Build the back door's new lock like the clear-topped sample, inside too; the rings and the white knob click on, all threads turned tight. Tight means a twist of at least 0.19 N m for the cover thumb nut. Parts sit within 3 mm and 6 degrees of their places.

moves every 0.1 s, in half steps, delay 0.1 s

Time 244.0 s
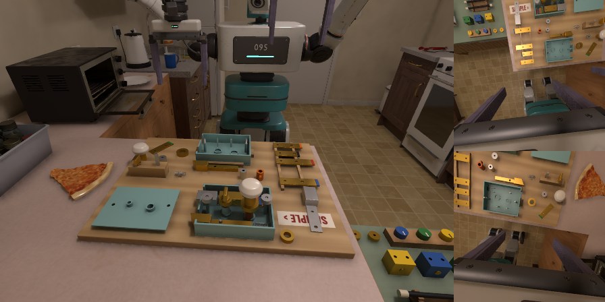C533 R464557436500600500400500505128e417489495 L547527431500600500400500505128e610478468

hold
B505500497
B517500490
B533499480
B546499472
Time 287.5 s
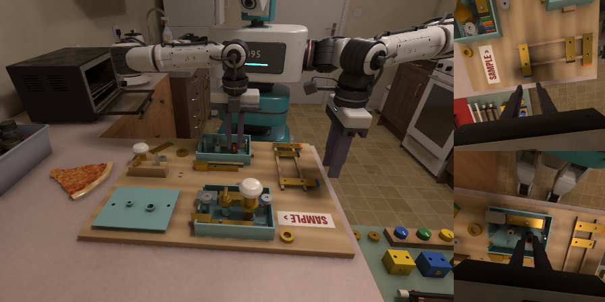C533 R504596406500600500600500493019e431535422 L563591369500600500508500600037e629520406

R500508503
R500508503
R500506500
R500504500
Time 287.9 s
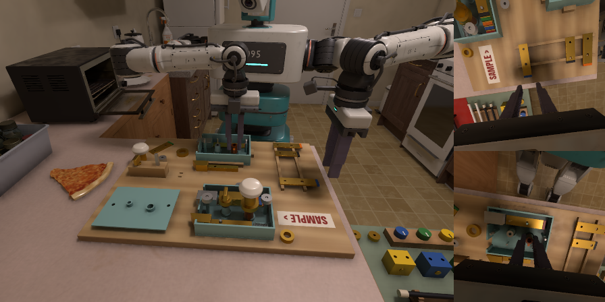C533 R504598406500600500600500493019e431536422 L563591369500600500508500600037e629520406

R500504500
R500506500e503494500
R500506500
R500504500
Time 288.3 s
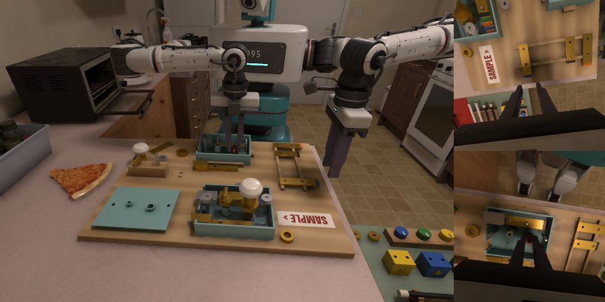C533 R504599406500600500600500493019e431536422 L563591369500600500508500600037e629520406

hold
hold
hold
R500500500499500502510
R500500500500500500507
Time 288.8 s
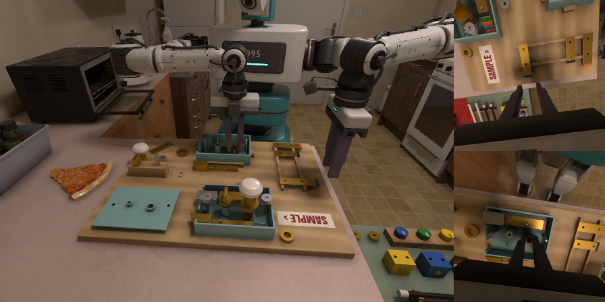C533 R504599406500600500600500493019e431536423 L563591369500600500508500600037e629520406

hold
hold
hold
hold
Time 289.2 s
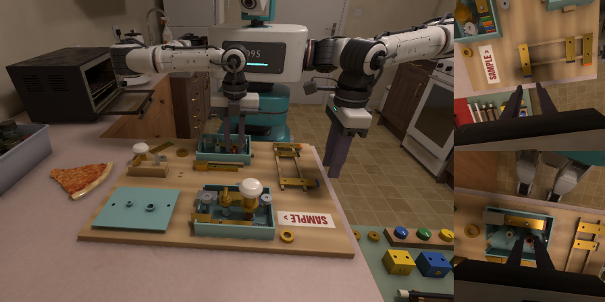C533 R504599406500600500600500493026e431536423 L563591369500600500508500600037e629520406

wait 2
R500486500 L487496500
R496470499499504502500 L473496501
R476460491499526502500 L456504503
R458456481500550500500 L445516504
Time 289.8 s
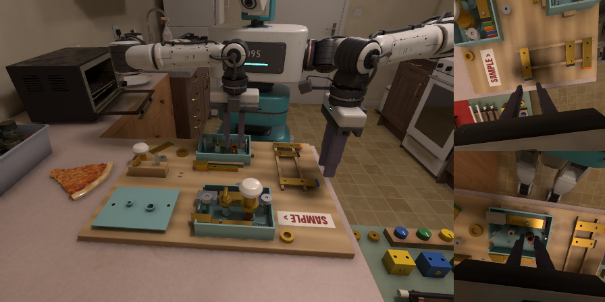C533 R504595406500600500599500489026e431534423 L559591369500600500508500600037e627519404

R441468475501566498500 L441522506e453496475
R432482470500574500474 L442526504e451498475
R429490470500578500500 L451528503e460502480
R429494470500580500500 L463526504
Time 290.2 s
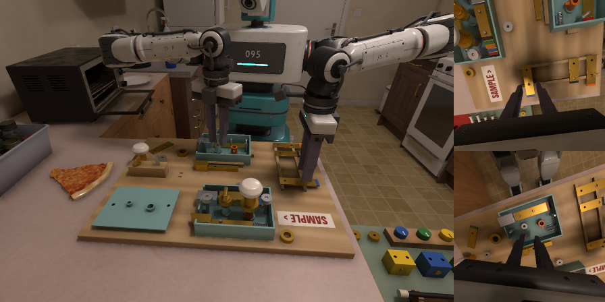C533 R490589400500600500581500442026e423531428 L547596370500600500508500600037e617519399

R429498470500580500500e463490532 L482516500
R429500470500578503500
R430504471500578503500 L500500500
R432508473500576500500
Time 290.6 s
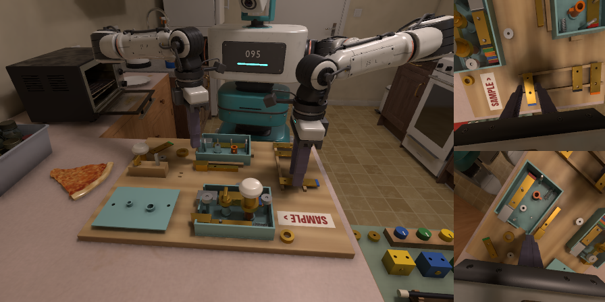C533 R475589394500600500534500406000e414530435 L543599371500600500508500600037e613520397

R442512476500562500500
R460514483499544502500
R482510490499524502500
hold
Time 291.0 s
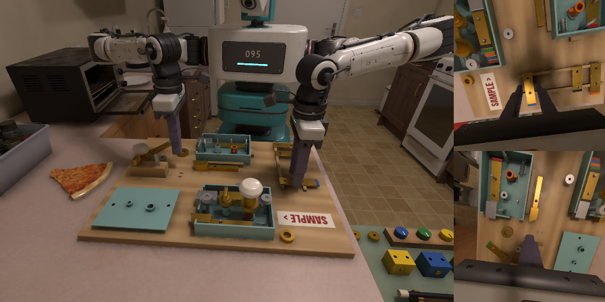C533 R464591390500600500493500400000e409532440 L543599371500600500508500600037e613520397

hold
hold
L503508500
L504516498502498501500
L503514500
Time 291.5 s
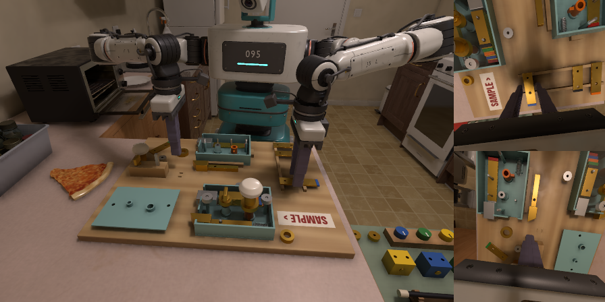C533 R464591389500600500492500400000e409532440 L543600371500600500508500600037e613520397

L500508500500500500500
hold
hold
L500500500500500500480
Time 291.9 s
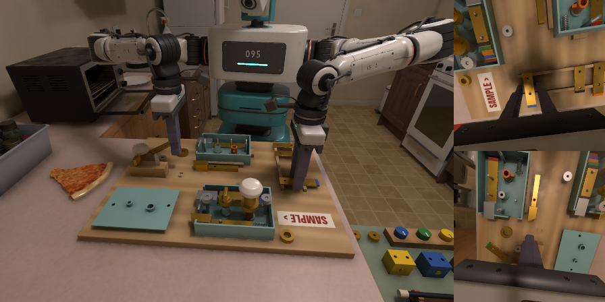C533 R464591389500600500492500400000e409532440 L544601371500600500507500600037e613521396

hold
hold
hold
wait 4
L495484506
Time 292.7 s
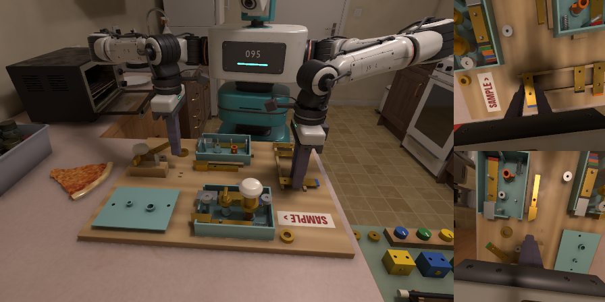C533 R464591389500600500492500400000e409532440 L544601371500600500507500600025e613521396

L484468516
L464458538
L446456556
L435462566e450466495
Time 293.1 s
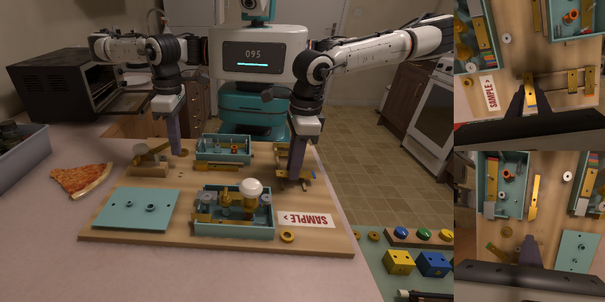C533 R464591389500600500492500400000e409532440 L540596375500600500507500600025e611518397

L434470568e444466496
L433476569e441474496
L432480571e437476498
L430486569
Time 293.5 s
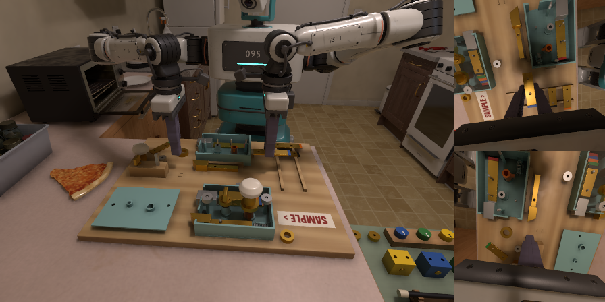C533 R464591389500600500492500400000e409532440 L526589389500600500507500600025e600511396

L430488569
L432494571
L432502571e424486507
L435516566e423492509
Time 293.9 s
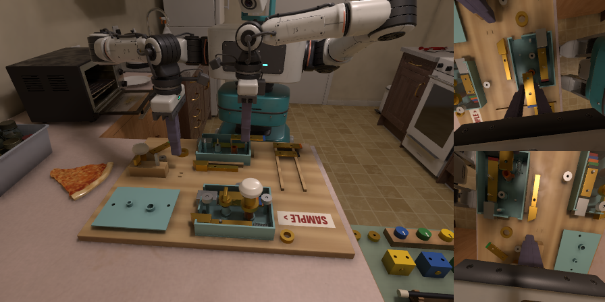C533 R464591389500600500492500400000e409532440 L510586405500600500507500600025e584507396

L443528557e428502508
R500500500 L464532538
L484530516
L496518505
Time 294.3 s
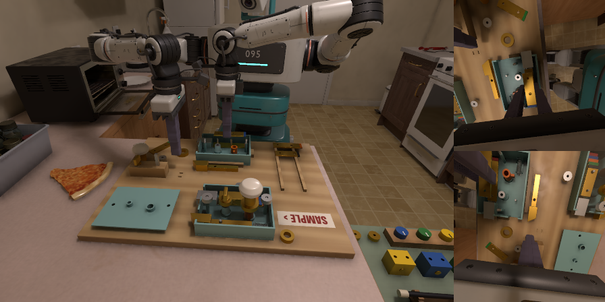C533 R464591389500600500492500400000e409532440 L499591416501600500508500600025e569507397

hold
hold
hold
L500502500
L498506499
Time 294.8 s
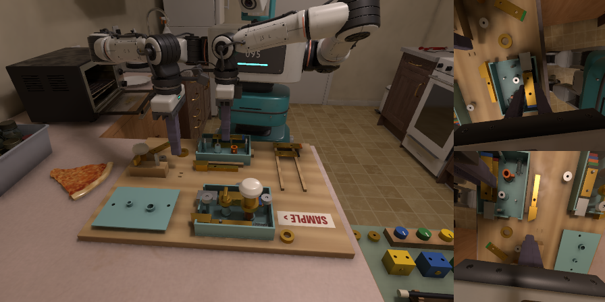C533 R464591389500600500492500400000e409532440 L498594417500600500507500600025e568508397

L500510500
L500514500
L500518500
L500522500
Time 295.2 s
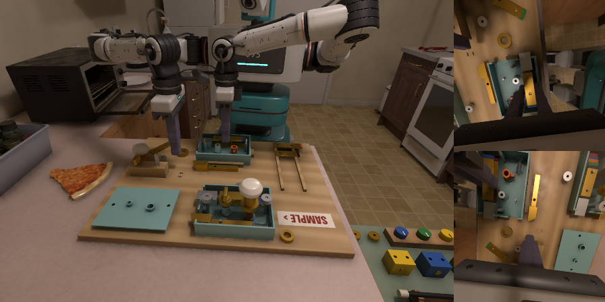C533 R464591389500600500492500400000e409532440 L498595417500600500507500600025e568509397

L500520500
L501516498
L500508500
L500502500
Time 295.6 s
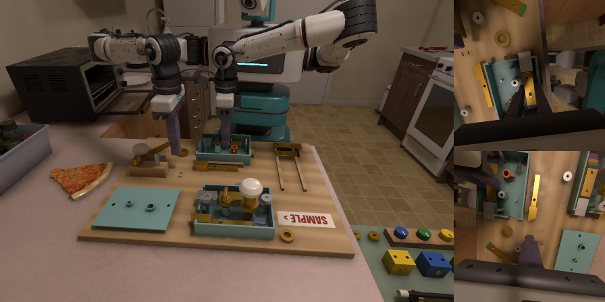C533 R464591389500600500492500400000e409532440 L498600417500600500507500600025e567511396

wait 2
L500500500500500500510
L500500500500500500504
L500492500
L500478500
L501452508e508476509
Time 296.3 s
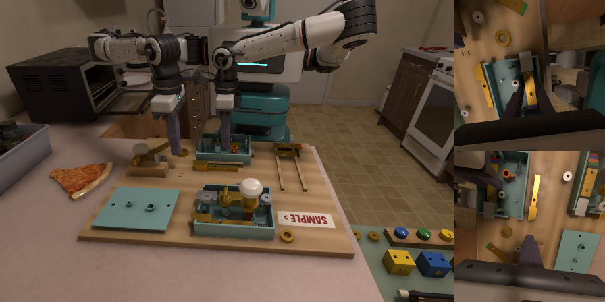C533 R464591389500600500492500400000e409532440 L498600416500600499507501600034e567512396

L504428501e517464514
R506498499 L528434500
R518492500 L572464494
R541494497 L601492490
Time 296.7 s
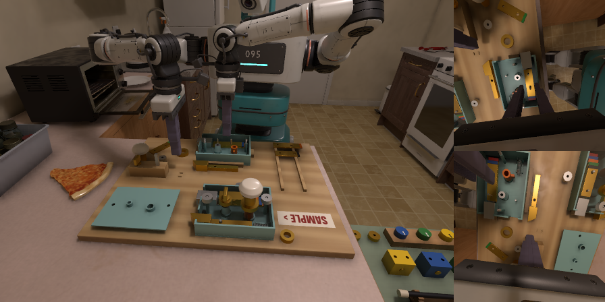C533 R464591389500600500492500400000e409532440 L500588417500600500507501600029e572505398

R566504495e538492464 L610506489e608502498
R580514494e550494455 L609514491501500498508e607506505
R585520495e555500455 L609520491e608516511
R573522496 L604526490e605524517
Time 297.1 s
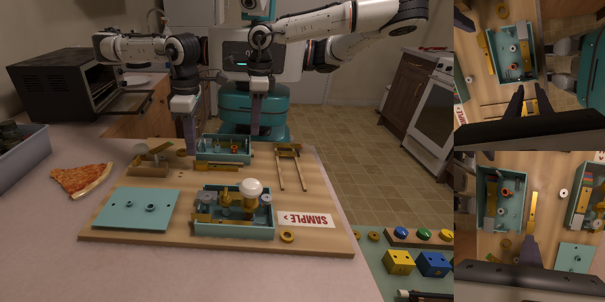C533 R475591388500600500492500400000e417530433 L520588415499600500507500600029e595506397

R556522495 L599532490
R534516497 L578536494
L549538497
R502502501 L524528499
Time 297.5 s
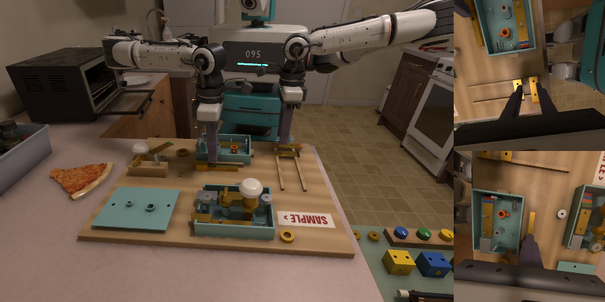C533 R490596387499600500492500400000e425532426 L544595413499600500507500600037e617513401

L508512499
R500500500
hold
hold
R500508500500498500500
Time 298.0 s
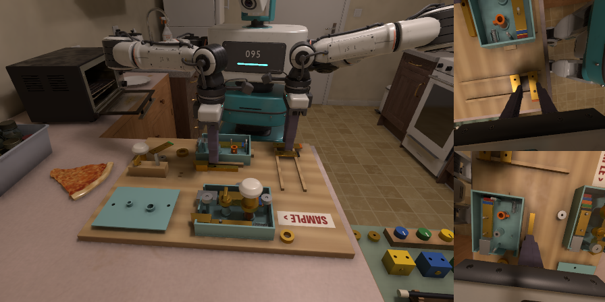C533 R490596387500600500492500400000e425532426 L547599413500600500507500600037e620515402

R498516499
R497520500
R499518502
R500514500
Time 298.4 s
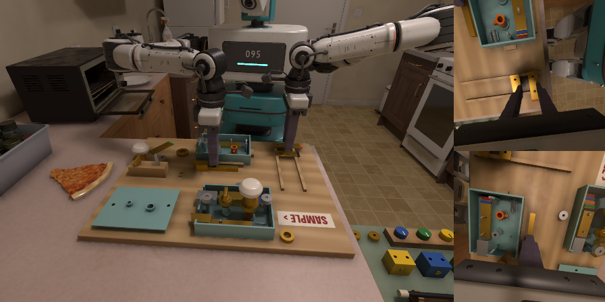C533 R490599387500600500493500400000e425534426 L547598413500600500507500600037e620515402

R501510498
R500506497
R499506494
R499506489
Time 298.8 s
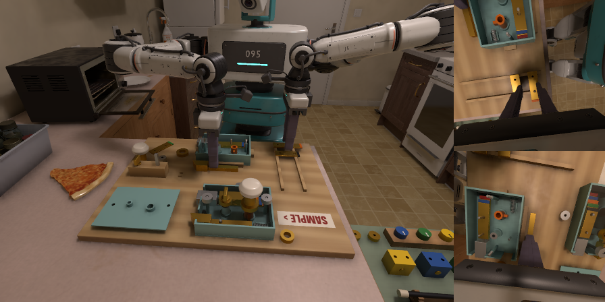C533 R490601387500600500493500400000e425534426 L547598413500600500507500600037e620515402

R500506482
R498506483
R497506485
R498502490
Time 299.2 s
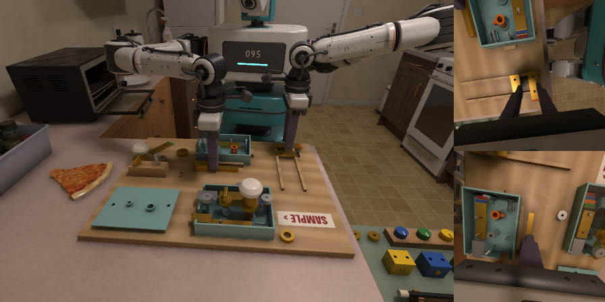C533 R490601385500600500493500400000e426535425 L547598413500600500507500600037e620515402

R498494493
R497484497
R496476499500500500525 L500500500
R497484500
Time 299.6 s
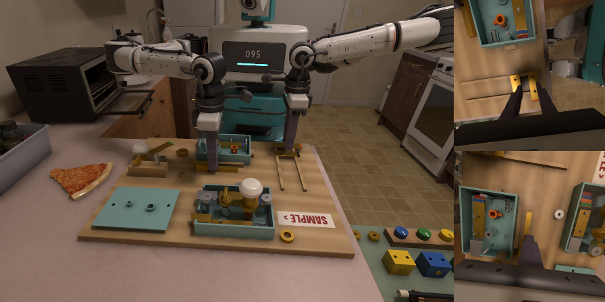C533 R489599384500600500493500400000e426534425 L547599413500600500507500600037e620515402

hold
hold
hold
hold
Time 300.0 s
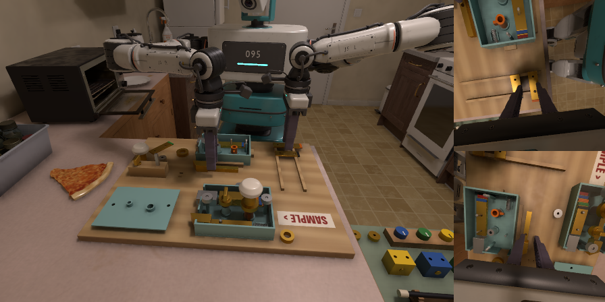C533 R489597384500600500493500400025e426533425 L547599413500600500507500600037e620515402

R504496511500502500500
R506492521500506500500
R504492517
hold
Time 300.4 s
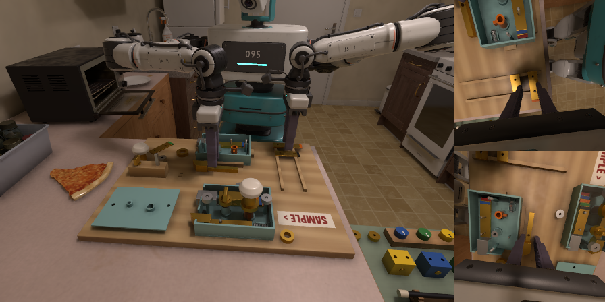C533 R490596387500600500490500400025e426533426 L547599413500600500507500600037e620515402

hold
R500502500500500500475
hold
hold
hold
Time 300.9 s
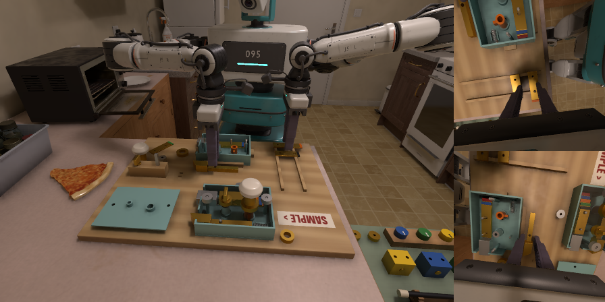C533 R490596387500600500490500401019e426533426 L547599413500600500507500600037e620515402

hold
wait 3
R492500501500500500528
R480500502e488494508
R472500503e481494513
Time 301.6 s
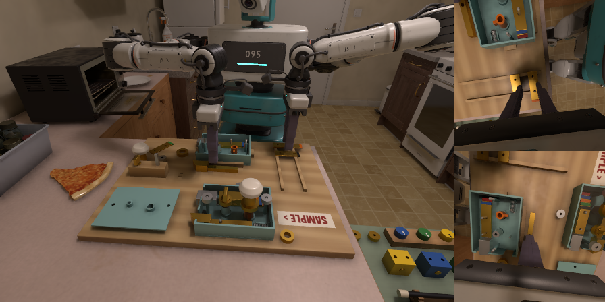C533 R489596387500600500490500401000e425533426 L547599413500600500507500600037e620515402

R469500503
R475502502
R483502502
R493506502
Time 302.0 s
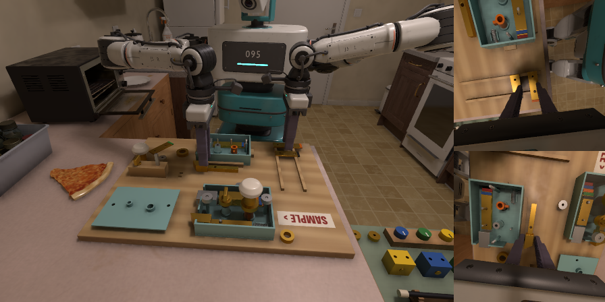C533 R483596387500600500490500401028e421532429 L547599413500600500507500600037e620515402

R497512500
R500514500
R500512500
R500508500
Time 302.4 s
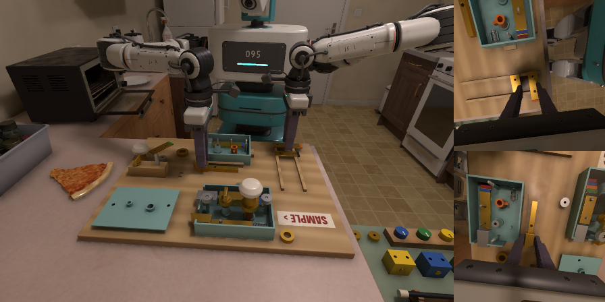C533 R482598388500600500490500401028e420534430 L547599413500600500507500600037e620515402

R500506500
hold
hold
R500500500500500500490
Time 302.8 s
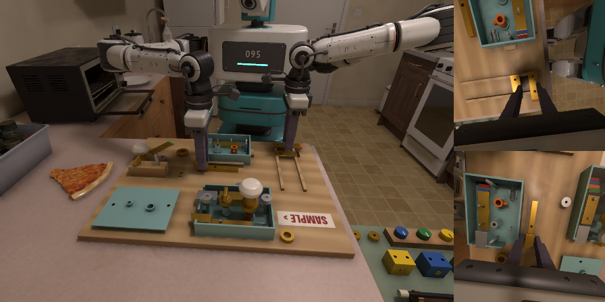C533 R482600388500600500490500401028e420534430 L547599413500600500507500600037e620515402

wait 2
R500500500
hold
R500500497500500500493
R499500492500500500504
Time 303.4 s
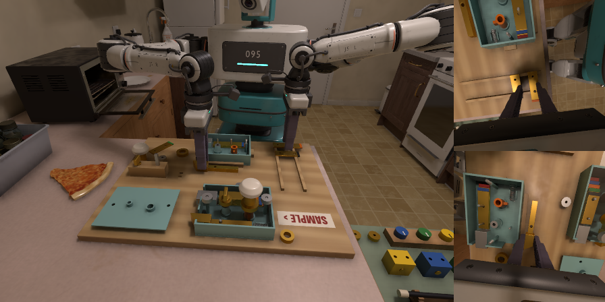C533 R482600388500600500490500401024e420534430 L547599413500600500507500600037e620515402

R499500486
R499500486
R500500490
R501500493
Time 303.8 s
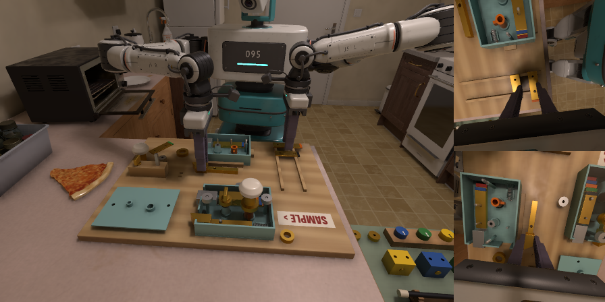C533 R482600386500600500490500400024e421534429 L547599413500600500507500600037e620515402

hold
R500500497500500500510
R500500500500500500504
hold
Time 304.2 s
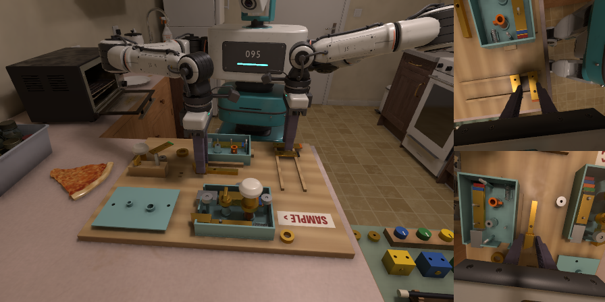C533 R482600385500600500490500401033e421534429 L547599413500600500507500600037e620515402

hold
hold
hold
R501500498
R508498499
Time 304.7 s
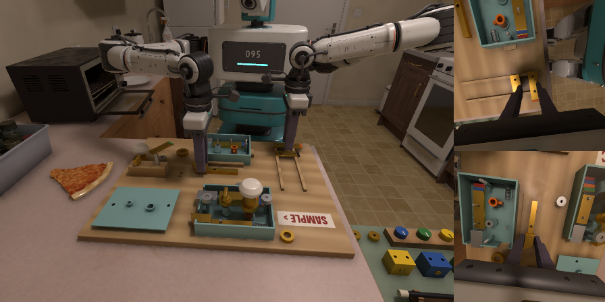C533 R482600385500600500490500400028e421534429 L547599413500600500507500600037e620515402

R517496498
R525494498
R528494497
R523494498
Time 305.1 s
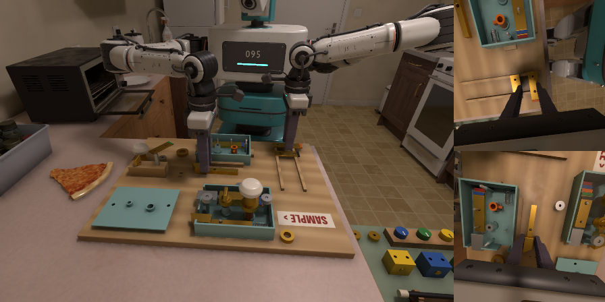C533 R485599384500600500490500401028e424534427 L547599413500600500507500600037e620515402

R514496499
R508498499
hold
hold
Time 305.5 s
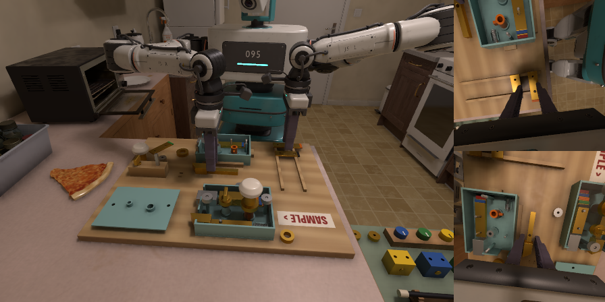C533 R489598384500600500490500400028e426534425 L547599413500600500507500600037e620515402

hold
R500508500
R500514500
R499518502
R499518502
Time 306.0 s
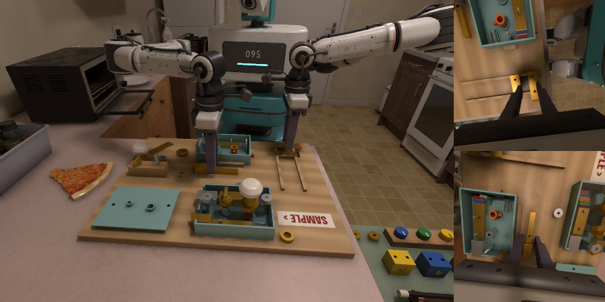C533 R489600384500600500490500400028e426534425 L547599413500600500507500600037e620515402

R500514500e500500500
R500510500
hold
hold
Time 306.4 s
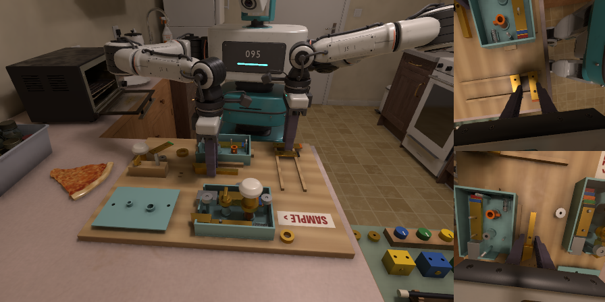C533 R489603384500600500490500400028e426535425 L547599413500600500507500600037e620515402

R500500500500500500480
hold
hold
hold
hold
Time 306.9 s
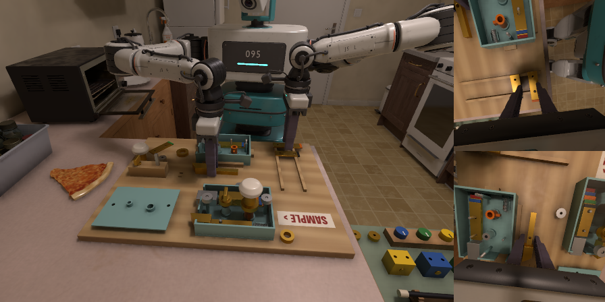C533 R489603384500600500490500401015e426535425 L547599413500600500507500600037e620515402

hold
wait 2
R499480502
R499462507
R499446520 L500500500
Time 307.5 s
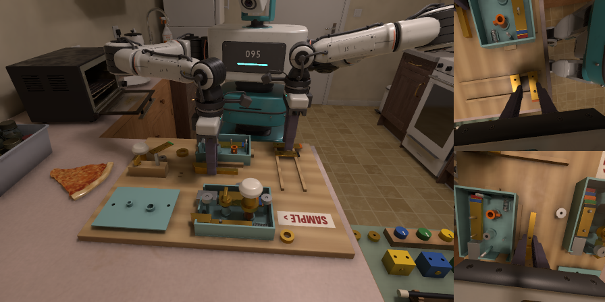C533 R489602384500600500490500400014e426535425 L547599413500600500507500600037e620515402

R497444539500498500500
R496458556500496500500
R494482567500496500500
R496500556e478494518
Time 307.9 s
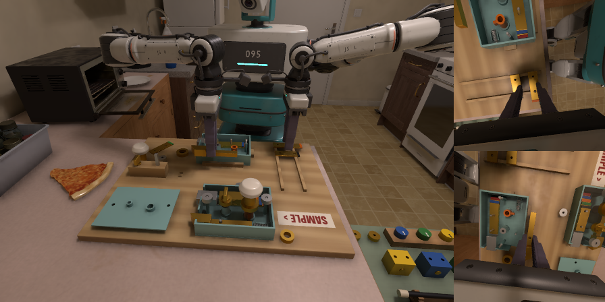C533 R488591392500600500491500400014e422530428 L547599413500600500507500600037e619515402

R498508537e485498511
R500508516e495502503
hold
R500500500
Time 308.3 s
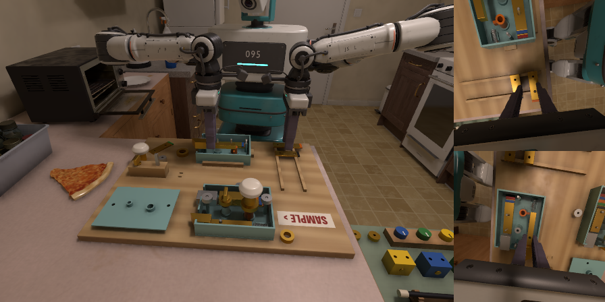C533 R488592401500600500492500400014e419530431 L547599413500600500507500600037e620515402

hold
hold
R500502500
R500508500500498500500
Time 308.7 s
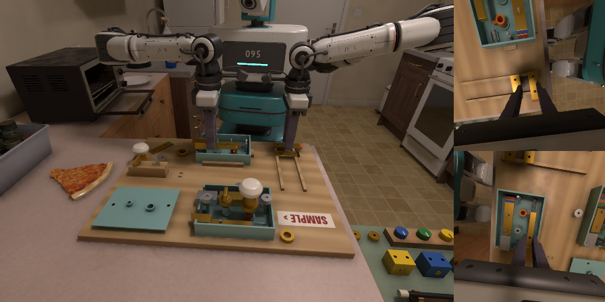C533 R488593401500600500492500400014e419530431 L547599413500600500507500600037e619515402

R500518500
R500524500
R500522500
R500514500
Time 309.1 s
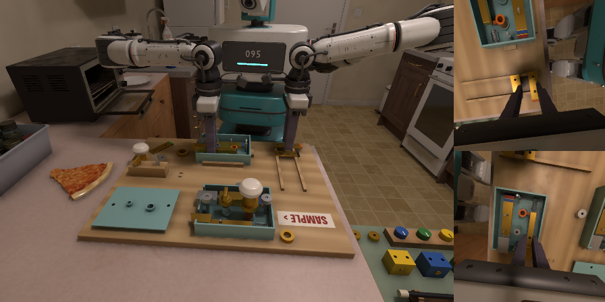C533 R488597401500600500493500400014e419532431 L547599413500600500507500600037e619515402

R500512500
R500514500
R500514500
R500512500
